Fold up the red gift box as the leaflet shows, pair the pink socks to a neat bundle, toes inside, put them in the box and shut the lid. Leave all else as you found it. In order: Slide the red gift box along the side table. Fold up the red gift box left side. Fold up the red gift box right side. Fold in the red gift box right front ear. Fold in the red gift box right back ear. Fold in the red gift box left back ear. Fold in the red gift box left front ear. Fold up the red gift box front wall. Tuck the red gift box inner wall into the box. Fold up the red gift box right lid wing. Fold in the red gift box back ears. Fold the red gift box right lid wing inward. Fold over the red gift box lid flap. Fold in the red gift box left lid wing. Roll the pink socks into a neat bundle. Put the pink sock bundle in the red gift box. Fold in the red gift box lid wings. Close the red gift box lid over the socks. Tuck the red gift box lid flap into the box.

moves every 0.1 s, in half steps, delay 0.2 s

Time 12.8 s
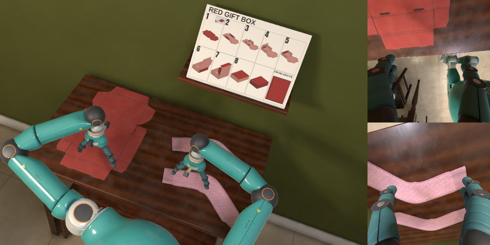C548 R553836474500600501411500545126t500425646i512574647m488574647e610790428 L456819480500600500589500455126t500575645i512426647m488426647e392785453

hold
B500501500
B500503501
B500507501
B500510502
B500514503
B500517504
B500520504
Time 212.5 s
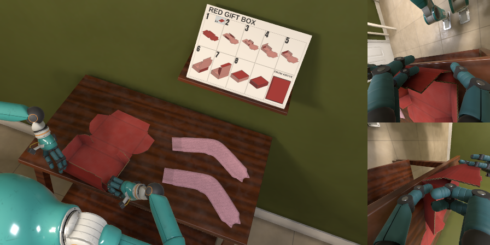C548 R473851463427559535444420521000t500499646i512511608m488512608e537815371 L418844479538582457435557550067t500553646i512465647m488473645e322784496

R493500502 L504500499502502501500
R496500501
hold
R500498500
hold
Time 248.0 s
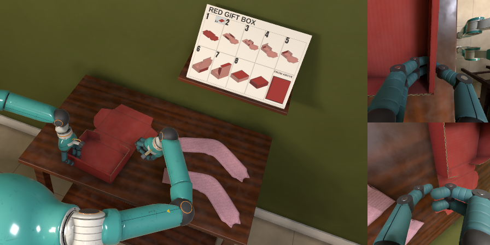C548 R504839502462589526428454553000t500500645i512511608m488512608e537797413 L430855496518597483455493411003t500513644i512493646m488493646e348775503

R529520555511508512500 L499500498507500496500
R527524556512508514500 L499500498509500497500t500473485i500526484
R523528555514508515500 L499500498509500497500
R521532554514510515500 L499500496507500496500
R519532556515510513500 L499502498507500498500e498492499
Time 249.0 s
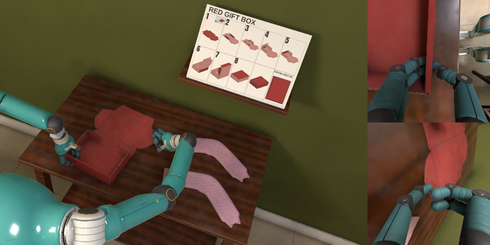C548 R516851531447569549451427548000t500500645i512511608m488512608e523806431 L429855495524597496455508411003t500512643i512492646m488493646e345772503

hold
hold
L499502498505500497500
L499502498507500496500
L499502498512500495500t500475486i500527483m500523487
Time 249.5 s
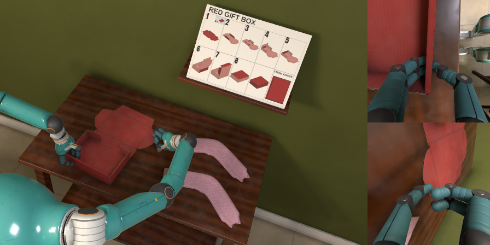C548 R516852532447568551451427548000t500500645i512511608m488512608e521806433 L429855495524597497455508411003t500512643i512492646m488493646e345772503

L499502498517500493500
L497502497517500491500
L497502495517500491500
L497502495517500493500
L499502498517502493500t500477488i500529483m500524487
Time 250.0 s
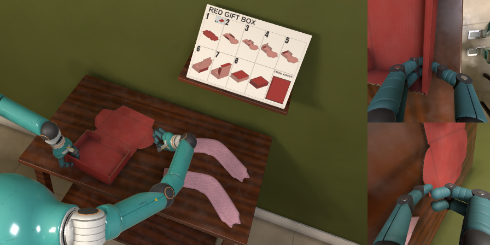C548 R516852532447568551451427548000t500500645i512511608m488512608e521806432 L429855495530595509456522413002t500511643i512492646m488492647e342773503

L499502498517502491500e494508498
L499502498517500491500
L499502498517500493500
L501502498514500494500t500478489i500530481m500525486
L501502498510500495500
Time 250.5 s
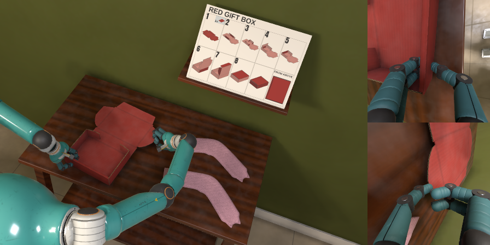C548 R516852532447568551451427548000t500500645i512511608m488512608e521807432 L428855494537590523458538418002t500511642i512491647m488492647e340775502

hold
L500502500502500499500
hold
hold
hold
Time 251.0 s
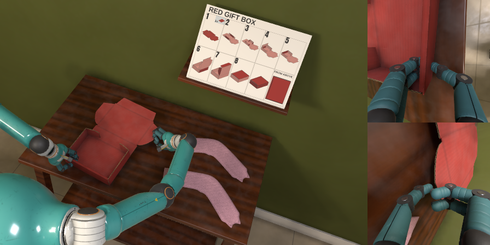C548 R516852532447568551451427548000t500500645i512511608m488512608e521807432 L428855494540587529460545420002t500511642i512491647m488492647e339778502

R496502501502502501500
R489502501502504501500
R485502502502506501500
R482502505502506501500
R479502506 Lt500479490i500531480m500526485
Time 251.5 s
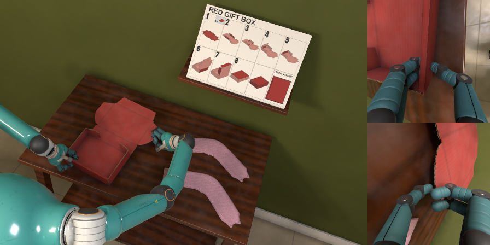C548 R515852532448567552453426548000t500500645i512511608m488512608e522808431 L428855494540587529460545420002t500511642i512491647m488492647e339778502

R477500506
R482498505500498500500
R489500503
R495500503
R498500501
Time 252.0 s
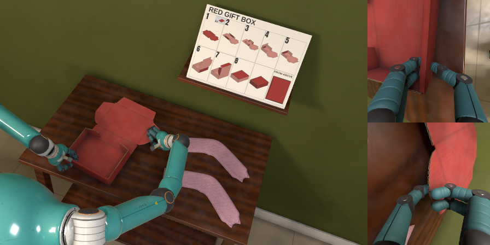C548 R510852534449567553453426548000t500500645i512511608m488512608e522810430 L428855494540587529460545420002t500511643i512491647m488492647e339778502

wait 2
Lt500484494i500524486m500520490
Lt500495498i500509496m500507497
Lt500501500i500499500m500499500
Lt500502500i500498500m500498500
Lt500504500i500498499m500497499
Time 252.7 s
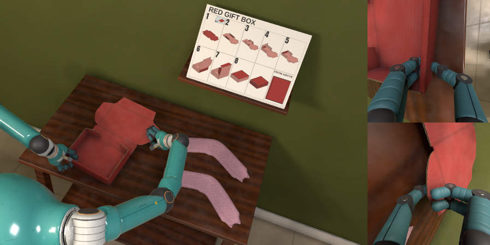C548 R509852534448567553453426548000t500500645i512511608m488512608e521810430 L428855494540587529460545420003t500511643i512491647m488492647e339778502

Lt500504500i500497499m500497499
Lt500513502i500487499m500486499
Lm500488499
Rt500501500 Lt500508502i500491500m500491500
Lt500501501i500497500m500497500
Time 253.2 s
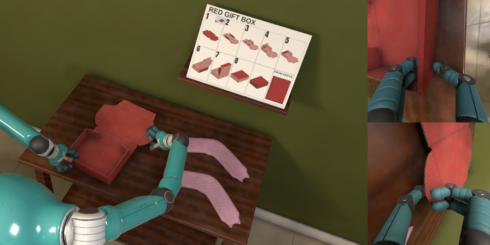C548 R509852534448567553453426548000t500500645i512511608m488512608e521810430 L428856494540587529460545420015t500518643i512485647m488486647e339778502

hold
L501500502495500503500i500501500
L501498502488500507500
L501490502480500511500
L502484501475502513500
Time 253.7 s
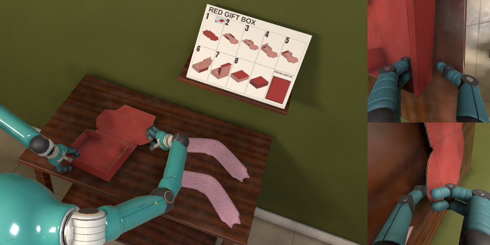C548 R509852534448567553453426548000t500500646i512511608m488512608e521810430 L428856494539588527459543420030t500524645i512476646m488477646e339777502

L504474501475502513500e516456503
L504464499478500512500
L507458498482500511500
L508458500486500511500
L511462503488500511500
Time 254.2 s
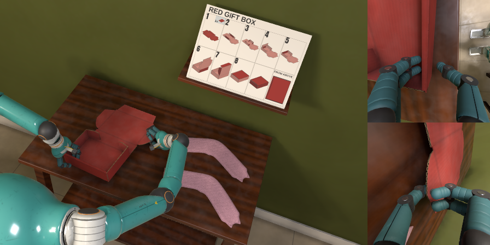C548 R509852534448567553453426548000t500500646i512511608m488512608e521810430 L429850494529595509455522413030t500524645i512477646m488477646e342768502

L515464507488500511500
L524476511491500510500
L530488518495500509500
L533498522498500508500
L532500524498500508500
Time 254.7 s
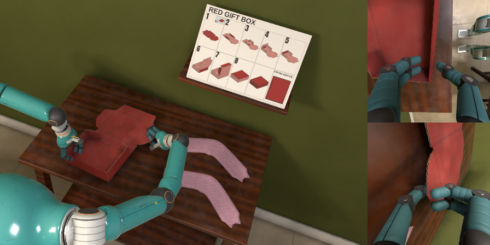C548 R509852534448567553453426548000t500500646i512511608m488512608e521810430 L433841495519598498453507412030t500524645i512477646m488477646e351763503

L533502522500500506500
L533504521501500504500e547498497
L532514518501500504500e543504496
L529522515501498504500
L524530509503498503500
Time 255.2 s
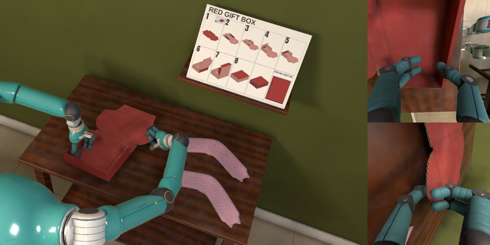C548 R509852534448567553453426548000t500500646i512511608m488512608e521810430 L441841501513599497453503412030t500524645i512477646m488477646e361764503

L519534506
L514536502501500502500
L510536501
L508530500
L504524501
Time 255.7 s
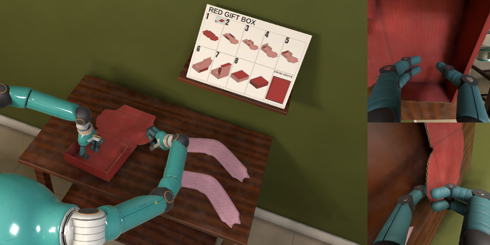C548 R509852534448567553453426548000t500500646i512511608m488512608e521810430 L448849503510600498454503412030t500524645i512477646m488477646e369769502

hold
L500504500
hold
hold
hold
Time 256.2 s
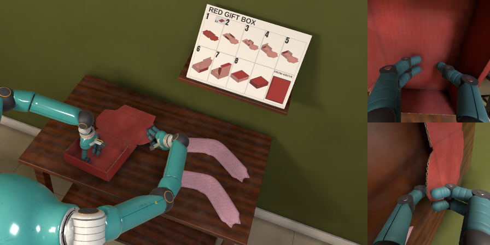C548 R509852534448567553453426548000t500500646i512511608m488512608e521810430 L449854503510600498453503412030t500524645i512477646m488477646e371772502

hold
L499498498
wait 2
Rt500499500
hold
L500502500
Rt500501500 L500510500
L500520500
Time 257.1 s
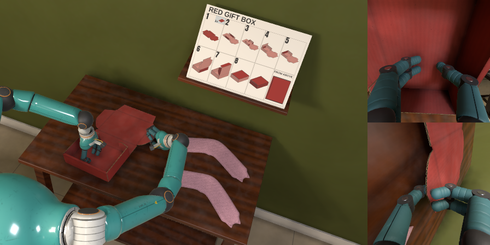C548 R509852534448567553453426548000t500499646i512511608m488512608e521810430 L449854503510600498453503412030t500524645i512477646m488477646e371772502

L500524500
L498526499
Rt500502499 L498526499
L498526499
Rt500503498 L497528497t500500501m500499501
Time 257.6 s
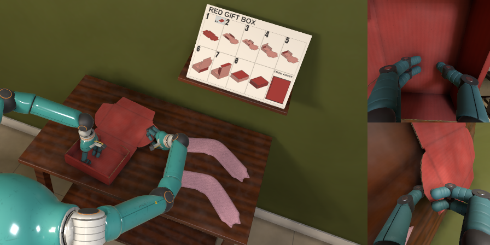C548 R509852534448567553453426548000t500498647i512511608m488512608e521810430 L449858503510600499454503412029t500524645i512477646m488477646e372774501

L497530497
Rt500504498 Lt500498500i500502500m500501500
Rt500504498 L497528497504500499500t500494498i500506498m500505499
L497526497t500490497i500508498m500507498
Lt500491498
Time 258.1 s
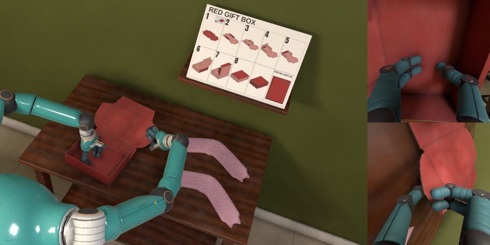C548 R509852534448567553453426548000t500499646i512511608m488512608e521810430 L449858503509600497453501411029t500524645i512477646m488478646e372775501

L497522497
Lt500498500i500499500m500503500
Rt500504498 Lt500501501i500497501m500500501
Lt500503502i500496501m500498502
Lt500504502i500496501m500497502
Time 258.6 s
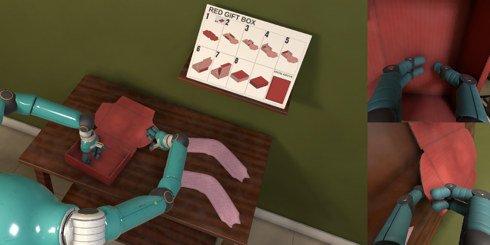C548 R509852534448567553453426548000t500500646i512511608m488512608e521810430 L449859503509600498453503412016t500516642i512485645m488483644e373775501

Lt500505503m500496502
Lt500506503i500497501
R500496500503498503500 L496520499
R501492498507498504500 L496522499m500495503
R499488496511496505500
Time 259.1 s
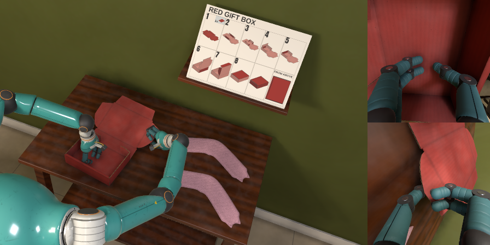C548 R509852534448567554453426548000t500500645i512511608m488512608e521810430 L449859503509600499454503412018t500517642i512480646m488483644e372775501

R499484496515494507500 L496524499i500498501
R498482493515494507500
R498480493514496508500t500503499e513510479 Lt500506503m500494502
R498482491514494508500
R500484492517494507500t500503498
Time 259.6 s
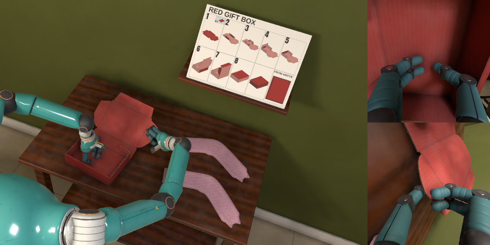C548 R508847532442556559456417536000t500500646i512511608m488512608e523813425 L449858503509600499454503412018t500517642i512480646m488483644e372775501

R498484491517494507500 Lt500507503
R497484489515494507500t500504497
R498484487515492507500t500505497
R500486487515492507500
R497488489514494508500
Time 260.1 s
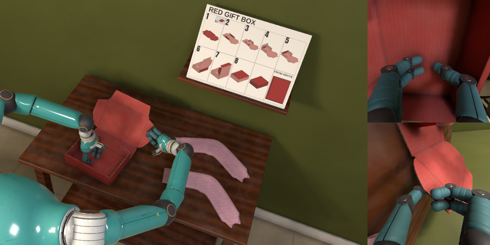C548 R507843529436545562459411522000t500499646i512511608m488512608e524816422 L449859503510600499453503412018t500517642i512480646m488483644e372775501

R496486486514494508500t500505498
R496486486515492507500
R496484484515490507500
R494484484514490508500t500507497
R493484481512490510500t500508496m500499501 L496524501
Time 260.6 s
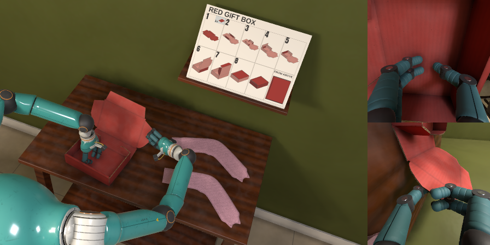C548 R506839526430532563463407507000t500498647i512511608m488512608e523820418 L449858503510600499453503412018t500517642i512480646m488483644e372775501

R493484481512490510500t500510495
R493484481512490508500t500511494
R491492481508492507500t500507496
R491492481505492506500
R491492481503490505500m500500499
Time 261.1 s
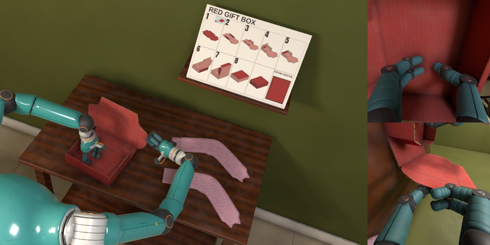C548 R505834520422519560470405492000t500503644i512511608m488511609e522822416 L449858503510600499453503412018t500517642i512480646m488483644e372775501

R492492479503492505500t500501499
R492494479501492502500t500499500
R492494479501492502500
R491494481501492504500t500498501
R490496478498492506500
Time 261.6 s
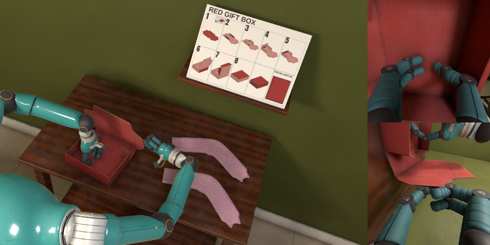C548 R502832514417515554474404487000t500504643i512511608m488511608e522824413 L449858503510600499453503412018t500517642i512480646m488483644e372775501

R490496478496492505500t500498501e508500486
R490498478497494503500t500498502e509500484
R489500480497494503500t500498502
R489500480494492505500
R490502484495494503500t500499501
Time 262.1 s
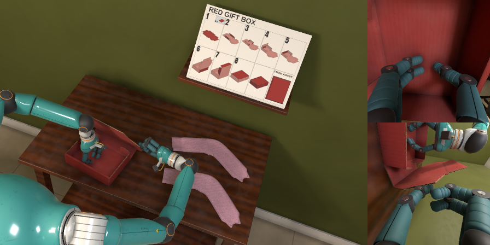C548 R499831508414513549479403487000t500501645i512511608m488511608e524825409 L449858503510600499453503412018t500517642i512480646m488483644e372775501

R493502489496496501500
R497502495498498501500
hold
Rt500500499
hold
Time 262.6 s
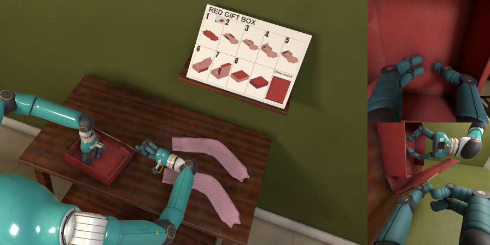C548 R497831504412512545481402490000t500500646i512511608m488511608e524825407 L449859503510600499453503412018t500517642i512480646m488483644e372775501

hold
hold
hold
R501504504
hold
hold
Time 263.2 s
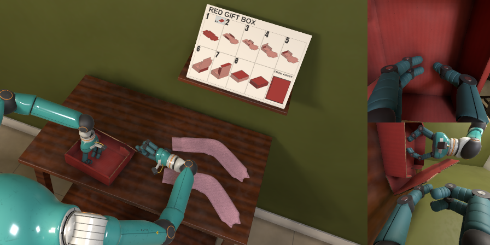C548 R497831504412512545481402489000t500500645i512511608m488511608e524825407 L449859503510600499453503412018t500517642i512480646m488483644e372775501

R499502502
hold
R503498509498500501500t500501500
R510490522493500504500
R519486539488500505500
R529486557486500506500
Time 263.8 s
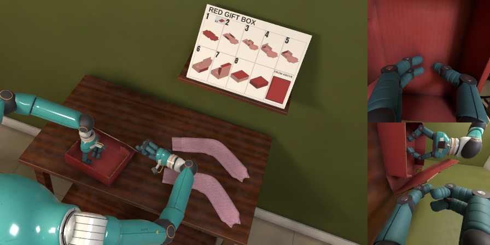C548 R498830505411512545482402491000t500500645i512511608m488511608e524824410 L449859503510600499453503412018t500517642i512480646m488483644e372775501

R538490562486504506500
R548496554486508504500t500499501
R554504529487510500500
R554512495487512494500
R539522468488514490500
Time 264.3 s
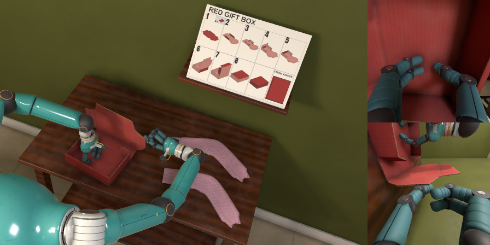C548 R506827518412513546487401502000t500501645i512511608m488511608e522814426 L449858503510600499453503412018t500517642i512480646m488483644e372775501

R509526448492512491500e536540402
R485526439495510494500t500500499
R472524433495510494500
R468520432495510494500
R466520431495510494500
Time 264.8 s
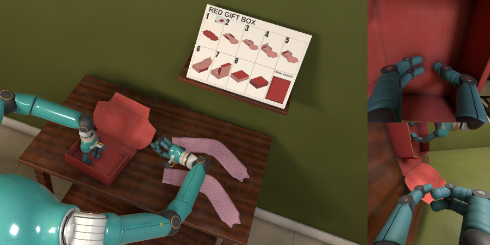C548 R512832509418522553481403512000t500500646i512511608m488511608e529818410 L449859503510600499453503412018t500517642i512480646m488483644e372775501

R463518435497510495500
R461516434497510497500e504506403
R459516435497510497500e503500407
R456514437497510497500e499496412
R454514438497512497500
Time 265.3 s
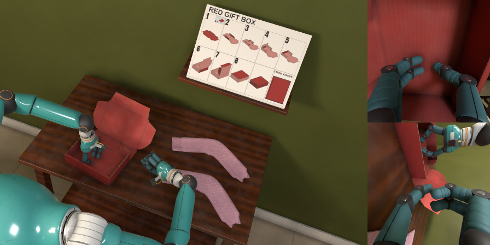C548 R503838490426529560478404518000t500500645i512511608m488511608e531824382 L449858503510600499453503412018t500517642i512480646m488483644e372775501

R453512442497512497500
R450514443495510496500
R446516444495512494500
R444518452495514494500
R436520462494512494500
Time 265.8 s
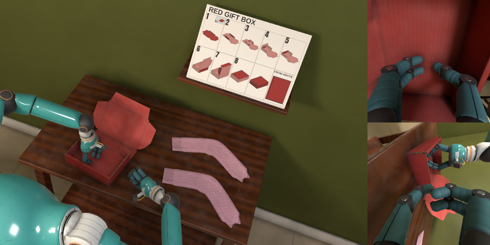C548 R490841474434534567476406524000t500500645i512511608m488511608e530822360 L449858503510600499453503412018t500517642i512480646m488483644e372775501

R430520477493510496500
R425518492493508496500
R422516508495508496500
R427516522495508496500
R432516532495506496500
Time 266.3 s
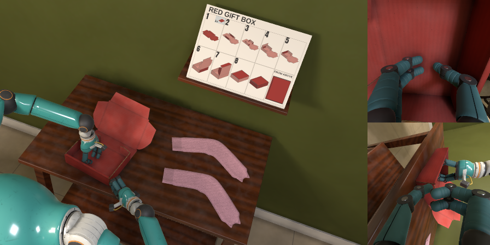C548 R472847465443541571474409532000t500500645i512511608m488511608e530817353 L449858503510600499453503412018t500517642i512480646m488483644e372775501

R433516540495506496500
R436514545495504496500
R439512549495504496500
R448510549
R462506543
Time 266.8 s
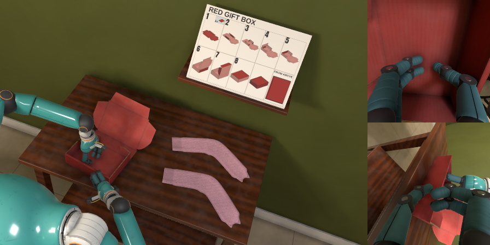C548 R453850473449545573474411537000t500500645i512511608m488511608e514839364 L449858503510600499453503412018t500517642i512480646m488483644e372775501

R478504533
hold
R498502506
hold
hold
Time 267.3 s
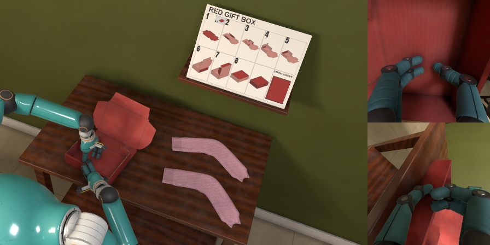C548 R444852483450547573474412538000t500500645i512511608m488511608e506847376 L449858503510600499453503412018t500517642i512480646m488483644e372775501

L498512501501504504500t500509504i500495501m500492503
L499498504502510507500t500525507i500480504m500480505
L502478507505516512500t500543507i500460504m500460506
L506462508506520514500t500553501i500456500m500450500
L510458509506522514500t500537496
R501502498 L510464509504522514500t500521495i500480496
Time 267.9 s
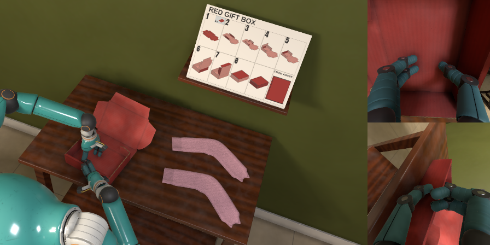C548 R445852483450547573474412539000t500500645i512511608m488511608e506847376 L449857504504600500447502415057t500537649i512462650m488465650e375774501

L508472507503524509500t500513495i500490497m500492497
L508476509503526505500t500510496m500497499
Rt500500501 L506478508503528503500t500505497
L506480508503528503500t500499500
L508482509503526503500t500497501e507484496
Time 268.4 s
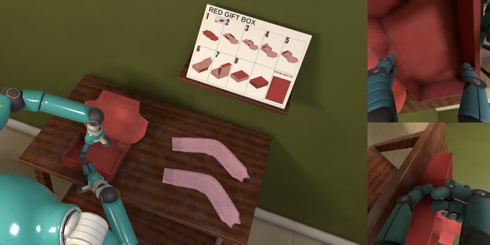C548 R445852483450547573474412538000t500500645i512511608m488511608e506847376 L451847506495600505430500429126t500577645i512427647m488427647e381769499

L508482509502526501500e505484497
L508484507502528501500
L508488509503528503500
L510490509503526503500
L510490509503526503500
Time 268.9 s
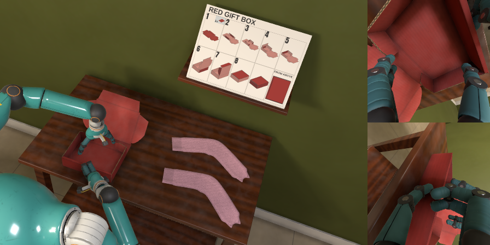C548 R445852483450547573474412538000t500500646i512511608m488511608e506847376 L453842508496600509414501449126t500576645i512426646m488426647e382765498

L509494511503528503500
L509496511503528503500
L509498513504526501500
L511500514504526499500
L511502512504528499500
